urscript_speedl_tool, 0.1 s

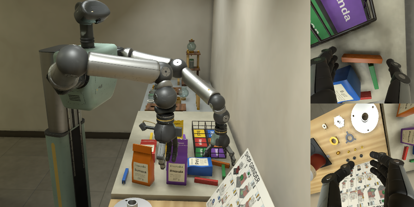R 29 556 1009, 0 100 0, 33 0 95, 38, tips 0 -29 145, 23 27 147, 0 27 147, -23 27 147. L 310 790 1435, 1 100 0, 88 -1 -48, 124, tips 0 72 145, 23 -70 147, 0 -70 147, -23 -70 147. Base. Camera 821, 0 32 95, 100 1 0

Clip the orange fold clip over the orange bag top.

speedl(in_tool([0.000, 0.000, 0.000, 0.00, 0.00, 0.00]), a=5) # right
rq_move(177) # right
set_thumb([0.000, 0.000, 0.000]) # right
set_index([0.000, 0.000, 0.000]) # right
set_middle([0.000, 0.000, 0.000]) # right
set_ring([0.000, 0.000, 0.000]) # right
speedl(in_tool([-0.002, 0.003, -0.116, 0.00, 0.00, 0.00]), a=5) # left
rq_move(5) # left
set_thumb([0.000, 0.000, 0.000]) # left
set_index([0.000, 0.000, 0.000]) # left
set_middle([0.000, 0.000, 0.000]) # left
set_ring([0.000, 0.000, 0.000]) # left
set_base([0.000, 0.000, 0.00])
